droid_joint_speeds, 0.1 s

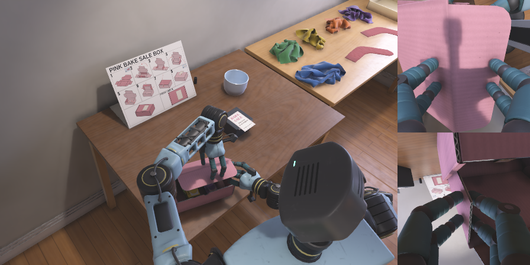R joints 16 51 -60 120 -33 -40 -1, 502 -117 131, 90 32 -30, -29 95 13, 1, tips 18 -7 131, 19 10 132, -19 10 132, -19 -8 131. L joints 82 2 -83 61 89 -97 59, 489 -28 195, -18 0 -98, -98 0 18, 64, tips 18 40 131, 19 -40 131, -19 -40 131, -19 40 131. Torso joints 732. Base. Camera -85 322 1093, 61 -30 -73, -37 -93 7

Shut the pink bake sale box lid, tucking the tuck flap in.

[-0.31, 0.21, 0.03, 0.30, -0.30, -0.11, 0.18, 0.89, 0.000, -0.046, 0.002, 0.000, 0.042, -0.008, 0.000, 0.038, -0.005, 0.000, -0.049, 0.001, 0.00, 0.00, 0.00, 0.01, 0.00, 0.00, 0.01, 0.43, 0.000, 0.000, 0.000, 0.000, 0.000, 0.000, 0.000, 0.000, 0.000, 0.000, 0.000, 0.000, 0.000, 0.000, 0.000, 0.00]
